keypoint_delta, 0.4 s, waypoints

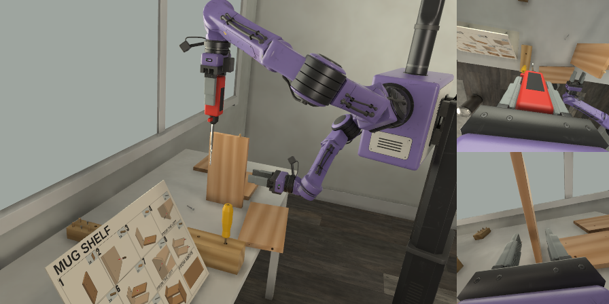R 136 556 1293, -94 0 34, 34 0 94, 50. L -23 216 1016, 0 100 0, 36 0 93, 46. Base. Camera 1458, 3 34 94, 100 -7 0

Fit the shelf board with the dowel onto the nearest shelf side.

R407499532500501503501501503 L501499500496499491503499509 B500500500
